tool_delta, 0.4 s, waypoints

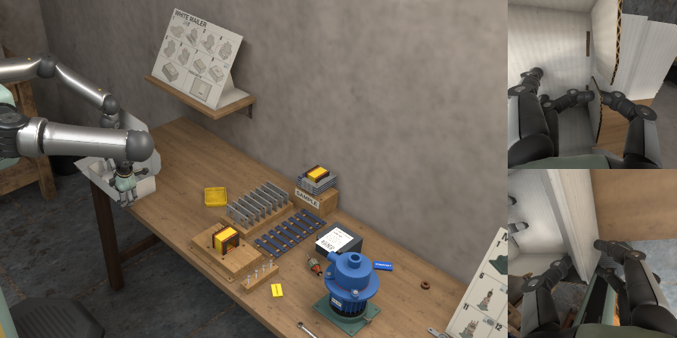R -478 1314 1651, -18 96 23, 59 30 -75, 62, tips 0 -41 145, 23 11 147, 0 40 147, -23 8 147. L -574 1328 1880, -13 98 15, -65 -20 73, 0, tips 0 13 129, 23 -78 145, 0 -4 130, -23 -78 145. Base. Camera 2160, 1 58 81, 100 -2 0

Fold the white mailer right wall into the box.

R521503514475498490521t500476498i500496499m500500500r500499500 L502499508497501501500t500492495i500500500m500513492r500501500 B500500500
